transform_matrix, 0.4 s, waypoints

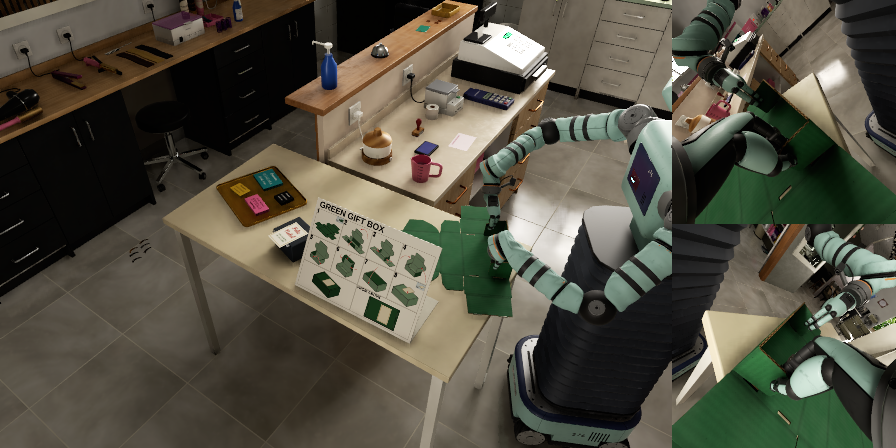R 440 -107 913, 0 0 -100, -6 100 0, 0, tips 12 33 104, 17 43 106, 4 45 104. L 439 89 914, 0 0 -100, 3 100 0, 0, tips 12 -34 104, 18 -44 105, 4 -45 105. Base. Camera 728 1325 2113, 14 -74 -65, -99 -16 -2
right matrix: -0.998 -0.058 -0.001 0.440 -0.058 0.998 0.000 -0.107 0.001 0.000 -1.000 0.913; gripper: 0.000; thumb: 0.012 0.033 0.104; index: 0.017 0.043 0.106; middle: 0.004 0.045 0.104
left matrix: -0.999 0.035 -0.001 0.439 0.035 0.999 -0.002 0.089 0.001 -0.002 -1.000 0.914; gripper: 0.000; thumb: 0.012 -0.034 0.104; index: 0.018 -0.044 0.105; middle: 0.004 -0.045 0.105
base: 0.000 0.000 0.000

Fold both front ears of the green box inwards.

right matrix: -0.937 -0.349 -0.003 0.432 -0.349 0.937 0.001 -0.084 0.003 0.002 -1.000 0.913; thumb: 0.017 0.052 0.097; index: 0.017 0.031 0.100; middle: 0.004 0.039 0.101
left matrix: -0.945 0.327 -0.002 0.430 0.327 0.945 -0.002 0.067 0.001 -0.003 -1.000 0.914; thumb: 0.016 -0.050 0.097; index: 0.017 -0.033 0.100; middle: 0.004 -0.038 0.102
